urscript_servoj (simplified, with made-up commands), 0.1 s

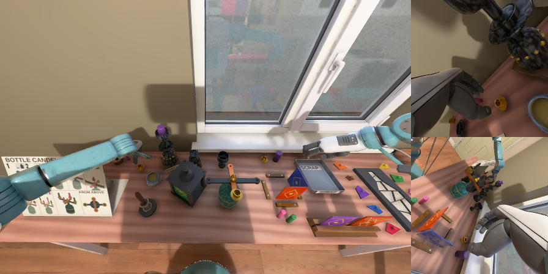R joints 46 82 -42 98 114 -58 -80, 465 -407 249, 32 -7 -95, 21 98 0, 35, tips 15 22 124, 21 71 125, 4 72 126. L joints 61 47 -74 90 26 -69 56, 566 338 106, -5 27 -96, -99 -15 1, 36, tips 15 -21 124, 21 -72 125, 4 -72 126. Torso joints 310. Base. Head 0 44. Camera 149 0 649, 72 0 -69, 0 -100 0
right: servoj([0.7945, 1.4315, -0.7352, 1.7167, 1.9830, -1.0172, -1.3985])
right: rq_move(163)
right: set_thumb([0.015, 0.022, 0.124])
right: set_index([0.021, 0.071, 0.125])
right: set_middle([0.004, 0.072, 0.126])
left: servoj([1.0607, 0.8290, -1.2828, 1.5767, 0.4539, -1.2099, 0.9831])
left: rq_move(160)
left: set_thumb([0.015, -0.021, 0.124])
left: set_index([0.021, -0.072, 0.125])
left: set_middle([0.004, -0.072, 0.126])
set_torso([0.310])
set_base([0.000, 0.000, 0.0000])
set_head([0.0007, 0.7653])

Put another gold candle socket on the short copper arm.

right: servoj([0.7949, 1.4325, -0.7346, 1.7171, 1.9844, -1.0177, -1.3988])
right: rq_move(162)
right: set_index([0.021, 0.072, 0.125])
right: set_middle([0.004, 0.071, 0.125])
left: servoj([1.0470, 0.7525, -1.3091, 1.4363, 0.4026, -1.2103, 1.0885])
